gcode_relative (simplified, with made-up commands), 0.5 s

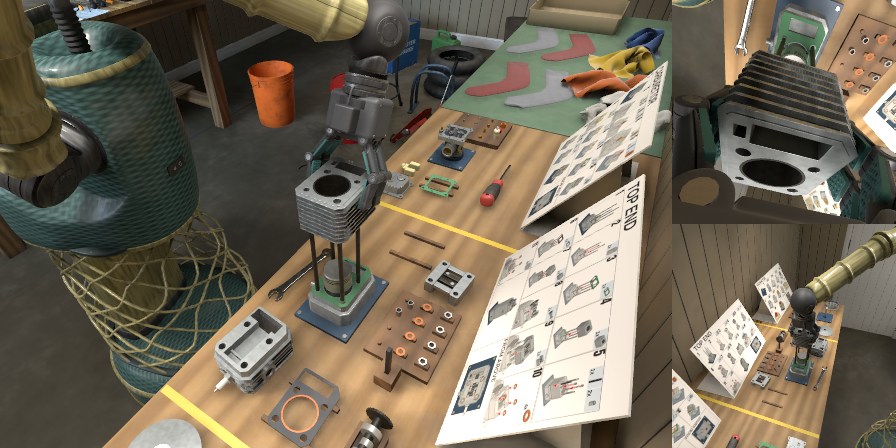R 696 -183 258, -11 -41 -90, 97 -25 -1, 87. Base. Camera 877 -678 655, -27 70 -66, 94 33 -4

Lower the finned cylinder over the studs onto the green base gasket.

G91 G1 X0.5 Y-0.1 Z-61.2 A0.0 B0.0 C0.0 S73.2
